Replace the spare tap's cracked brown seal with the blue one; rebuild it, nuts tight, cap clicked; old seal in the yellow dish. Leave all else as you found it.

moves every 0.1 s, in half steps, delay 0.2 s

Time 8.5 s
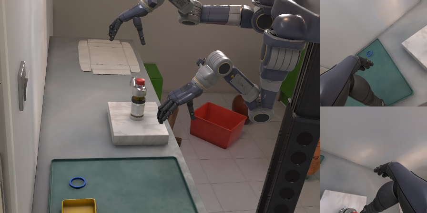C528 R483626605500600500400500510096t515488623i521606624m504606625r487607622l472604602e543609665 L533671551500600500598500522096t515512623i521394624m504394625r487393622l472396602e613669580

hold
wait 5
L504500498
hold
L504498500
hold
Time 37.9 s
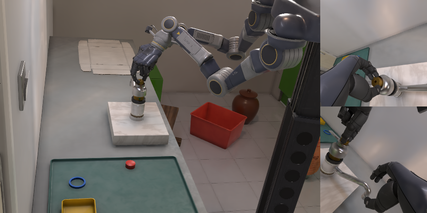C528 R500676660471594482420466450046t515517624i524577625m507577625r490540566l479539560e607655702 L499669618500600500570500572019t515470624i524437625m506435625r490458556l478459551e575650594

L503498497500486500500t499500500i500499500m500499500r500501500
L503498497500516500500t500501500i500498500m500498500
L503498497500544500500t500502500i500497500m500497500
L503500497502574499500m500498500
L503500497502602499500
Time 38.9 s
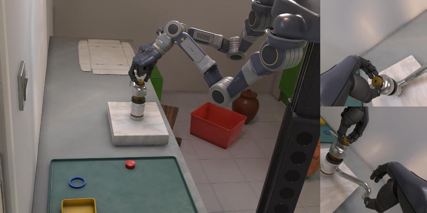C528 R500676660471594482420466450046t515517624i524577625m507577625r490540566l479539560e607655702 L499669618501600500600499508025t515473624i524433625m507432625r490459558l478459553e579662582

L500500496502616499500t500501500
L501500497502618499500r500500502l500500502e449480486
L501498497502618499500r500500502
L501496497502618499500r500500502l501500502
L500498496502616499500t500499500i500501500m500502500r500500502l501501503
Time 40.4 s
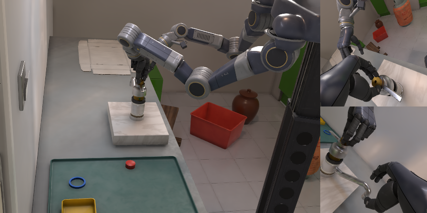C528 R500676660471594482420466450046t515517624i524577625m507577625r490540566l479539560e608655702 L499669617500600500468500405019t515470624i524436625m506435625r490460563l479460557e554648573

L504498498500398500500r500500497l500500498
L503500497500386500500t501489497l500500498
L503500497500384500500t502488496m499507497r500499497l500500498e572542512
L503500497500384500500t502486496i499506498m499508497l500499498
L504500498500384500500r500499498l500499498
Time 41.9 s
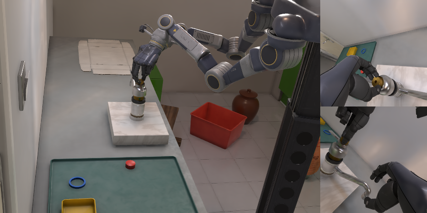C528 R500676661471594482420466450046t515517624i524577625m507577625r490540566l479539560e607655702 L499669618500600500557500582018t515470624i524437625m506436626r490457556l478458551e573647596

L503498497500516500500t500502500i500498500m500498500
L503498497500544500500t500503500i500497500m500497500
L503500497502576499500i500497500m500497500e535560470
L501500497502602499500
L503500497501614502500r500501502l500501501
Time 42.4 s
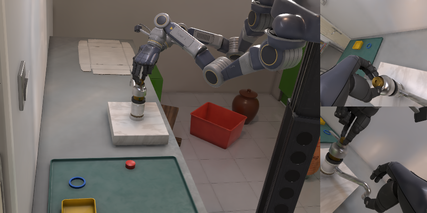C528 R500676660471594482420466450046t515517624i524577625m507577625r490540566l479539560e607655702 L499669618501600500560500580025t515473624i524434625m506433626r490457556l478458551e575649594

L503498497501616502500i500499500r500502506l501502505
L501498497500618500500r500500505l500501504
L501498497500618500500r500501503l501502504
L501498497502616499500r500500502l501502503
L501498497502616499500r500500502l501501503
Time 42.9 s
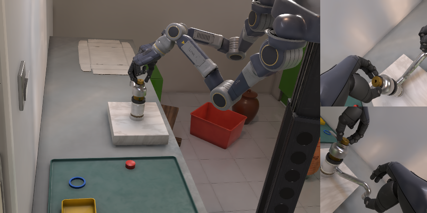C528 R500676660471594482420466450046t515517624i524577625m507577625r490540566l479539560e607655702 L499669618501600500600499496027t515474624i524432625m506432626r490459561l478460555e579662582

L501500497502618499500r500500502
L500500496502618499500r500500502
L500498496502618499500r500500502l500500501e427450495
L501498497502616499500t500497500i500502500m500503500r500501502l500500501
L503496497502598499500t500495500i500504500m500506500
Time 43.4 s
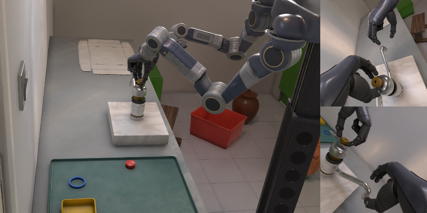C528 R500676660471594482420466450046t515517624i524577625m507577625r490540566l479539560e607655702 L499669618500600499543499410027t515474624i524432625m506432626r490459564l479461558e568660575

L502496495500572500500t500498500i500504500
L503498497500542500500t500501500i500505500m500504499
Lt500496499i499501500
L503498497500482500500t501489497i499503499m500504498r500499498l500499498
L502498495500454500500t501484495i499505498m500506497r500500497l501500497
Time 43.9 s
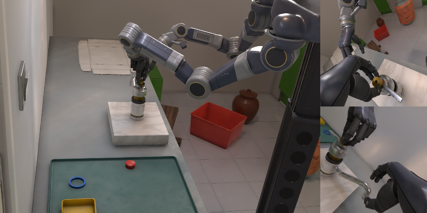C528 R500676661471594482420466450046t515517624i524577625m507577625r490540566l479539560e608655702 L499669618500600500467500406022t515472625i524435626m506436626r490460566l479461559e553647574

L503498497500424500500t501488496i499505498r500500497l501499497
L504498498500398500500t501492498i499504499m500505498r500500497l501499497
L504498498500386500500t502492498m500506498r500500497e576554512
L504498498500384500500t502490498i499505499r500500497l500500498
L504498498500384500500t502488497i499506498m500507497r500500497l500500498
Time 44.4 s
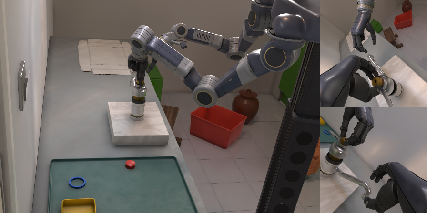C528 R500676660471594482420466450046t515517624i524577625m507577625r490540566l479539560e608655702 L499669617500600500518500402019t514470624i524435625m506436625r490460562l479460556e563656574

L504498498498384501500l500500498
L502498499498382501500t503488497m499508497r500499497l500499498
L502498499498382501500
L502498499498382501500l500499499
L502498499498382501500r500499499l500499499
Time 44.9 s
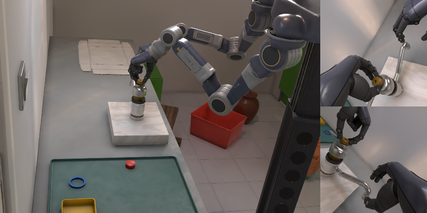C528 R500676660471594482420466450046t515517624i524577625m507577625r490540566l479539560e607655702 L499669617501600500596499471019t515469624i524435625m506436625r490460558l479460552e578663579

L502498499498382501500
L502498499500384500500
L501498497500404500500m501506498r499498499
L501498497498430501500t501489497m500505498r499499500
L501496497498458501500t500496499i500502499m500502499
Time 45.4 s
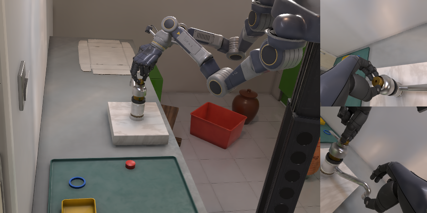C528 R500676660471594482420466450046t515517624i524577625m507577625r490540566l479539560e607655702 L499669618500600500563499578018t515469624i524435625m505437625r490458556l478458551e573647596

Lt500501500i500499500m499500500r501501500
L503498497503516501500t501502500i500498500m500499500
L503498497502544499500t501503500i500497500m500497500e524536486
L503500497500576500500
L501500497500602500500t500501500i499500500
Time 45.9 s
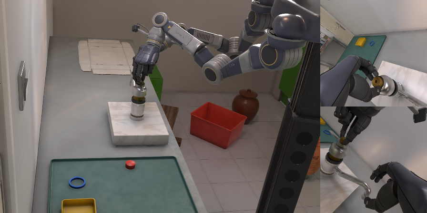C528 R500676660471594482420466450046t515517624i524577625m507577625r490540566l479539560e607655702 L499669618500600500550500587022t515472624i524434625m505436625r491458556l478458551e573646597

L503500497500614500500i500501500m500498500r500501502l500501501
L503500497500616500500t500501500i500500501r499501504
L503500497500616500500m501499500l500502505
L501498497502618499500i500499500r500501506l500501503
L501498497502618499500l501501505
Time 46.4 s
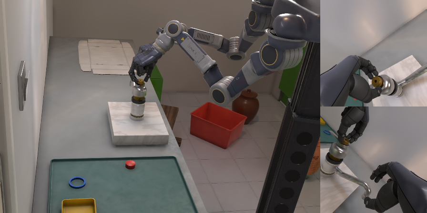C528 R500676660471594482420466450046t515517624i524577625m507577625r490540566l479539560e607655702 L499669618501600500598500518026t515474624i524433625m505432625r491459558l478459552e579660585

L501498497502616499500r500500504l501501504
L500500496502616499500r500500502l501501504
L500498496502618499500r500500502l500500502e436466492
L501498497502618499500
L501498497502616499500t500498500i500502500m500503500
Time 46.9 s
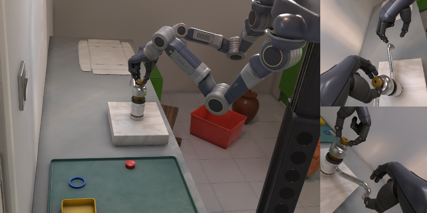C528 R500676660471594482420466450046t515517624i524577625m507577625r490540566l479539560e607655702 L499669617500600499553499415027t515474624i524432625m506432625r490460565l479461559e568660576

L502498495502598499500t500496500i500504500m500505500
L502496495502574499500i500504500m500505500
L503498497500542500500t500499500i500505500m500504500
Lt500497500i499501500m500502499
L505498496500502500500t500492498i499503499m500504498r500499498l500500498
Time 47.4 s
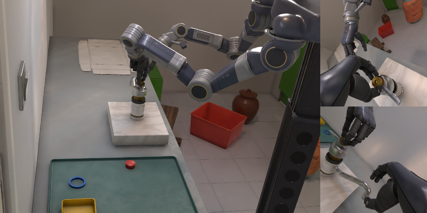C528 R500676660471594482420466450046t515517624i524577625m507577625r490540566l479539560e608655702 L498669618500600500472500404022t516472624i524435625m506436626r490460566l479461559e554648574

Lt501486496i499505498m500506497r500500497l501500497
L503498497500498500500i499506498
L503498497500480500500t501486496i499508498m500508497r500500497l501499497
L504498498500456500500t501487496r500500497
L504498498500424500500l500500498e551546509
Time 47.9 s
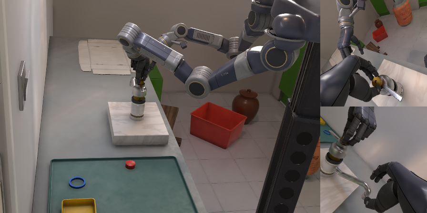C528 R500676660471594482420466450046t515517624i524577625m507577625r490540566l479539560e608655702 L498669617500600500466500406019t515470624i524435625m506437625r491460563l479461557e553647574

L504498498500398500500i499507498m499508497r499500497l500500498
L504500498500386500500
L504500498500384500500t503486496r500499497l500499498
L504498498498384501500
L504500498498382501500e553514524
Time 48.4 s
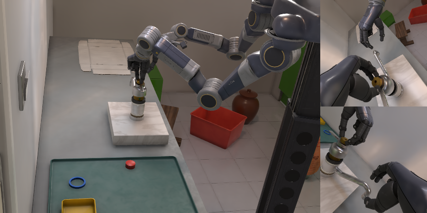C528 R500676660471594482420466450046t515517624i524577625m507577625r490540566l479539560e607655702 L499669617501600500549500413018t514470624i524436625m506437625r490460559l479460553e571661576

L504500498498382501500t504487497r500499499l500499499
L502498499498382501500
L502498499498382501500
L502498499498384501500t501487496r499499499
L502496499498384501500
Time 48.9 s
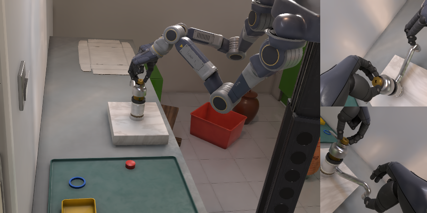C528 R500676660471594482420466450046t515517624i524577625m507577625r490540566l479539560e607655702 L499669617501600500600499493018t516470624i524436625m506437625r490458557l478458551e579662582

L502494499498384501500
L502492499498402501500
L501492497498428501500
L501494497500458500500
L503496497500484500500
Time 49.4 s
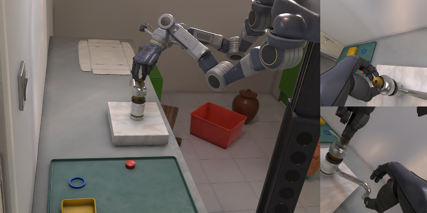C528 R500676661471594482420466450046t515517624i524577625m507577625r490540566l479539560e607655702 L499668618500600500552500586018t516470624i524436625m506438625r490458556l478458551e572643598

Lt500490498i499506499m500504499r500499499
Lt500491498i499505499
hold
L500488496
L499472487500502500500
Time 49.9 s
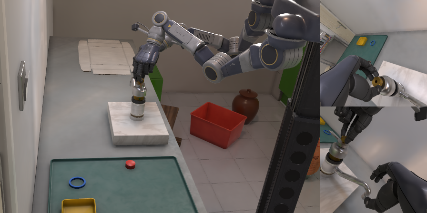C528 R500676660471594482420466450046t515517624i524577625m507577625r490540566l479539560e607655702 L499667618500600500540500591019t516471624i524436626m506437626r490457556l478458551e571641599

L494470466500508500500e504506500
L489480442500518500500e518522497
L483496416500528500500e524540484
L478510394500534500500t500488497i499506498m500506498e518554465
L477532386500536500500t500487496i499507498m500506497
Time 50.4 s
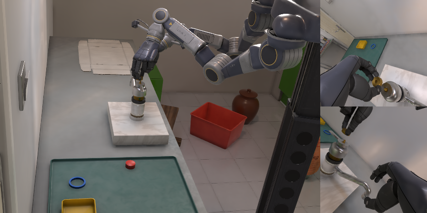C528 R500676661471594482420466450046t515517624i524577625m507577625r490540566l479539560e607655702 L497663611500600500547500588019t516471624i524436626m506437626r490457556l478458551e572643598

L477554393500536500500t500486496
L479568401500536500500
L481574406501536502500
L481576406501536502500
L481576406500536500500
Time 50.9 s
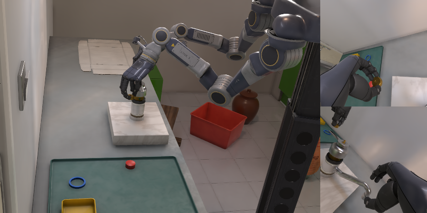C528 R500676660471594482420466450046t515517624i524577625m507577625r490540566l479539560e607655702 L490675581501600500575499566018t515470624i524436625m506437625r490457556l478458551e579663581

L481576406500536500500
L481576406501534502500
L481574411501534502500
L483570416500532500500
L487562436500524500500
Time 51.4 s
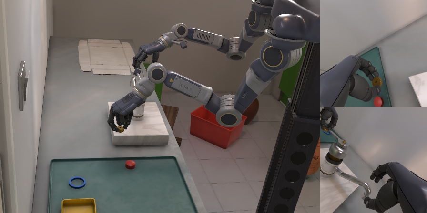C528 R500676660471594482420466450046t515517624i524577625m507577625r490540566l479539560e607655702 L485694558500600500592499540018t515470624i524436625m506437625r490457556l478458551e583670568

L492556460501516502500
L496558480
L501562493
L502552499500502500500t502488496m500506498
L502536499t502489497i499506498m500505498
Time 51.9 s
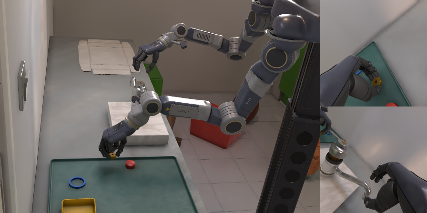C528 R500676660471594482420466450046t515517624i524577625m507577625r490540566l479539560e607655702 L482712543500600500598500522018t515470624i524436625m506437625r490457556l478458551e583672560

L502518499t500495499i499502499m500502499
Lt499500500i500499500m500499500
Lt499502500i500498500m500498500
Lt500503500i500497500m500497500
Lt500504500i500496500m500496500
